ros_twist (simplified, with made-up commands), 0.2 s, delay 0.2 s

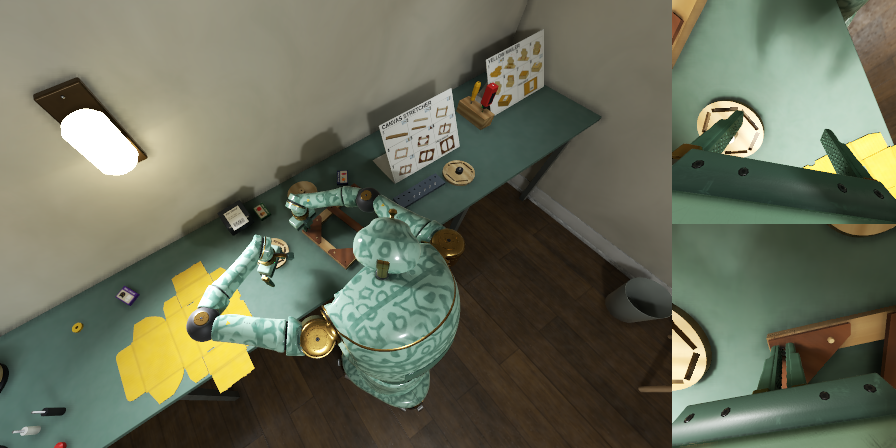R 597 48 819, 1 -2 -100, 24 -97 3, 8. L 450 253 898, -1 -1 -100, -68 73 0, 108. Base. Camera -109 214 1999, 47 -21 -86, -54 -84 -9

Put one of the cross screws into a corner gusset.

right_twist: {linear: {x: -0.001, y: -0.001, z: -0.003}, angular: {x: 0.00, y: 0.00, z: 0.00}}
right_gripper: {position: 0.022}
left_twist: {linear: {x: 0.000, y: 0.000, z: 0.000}, angular: {x: 0.00, y: 0.00, z: 0.00}}
left_gripper: {position: 0.108}
cmd_vel: {linear: {x: 0.000, y: 0.000}, angular: {z: 0.00}}
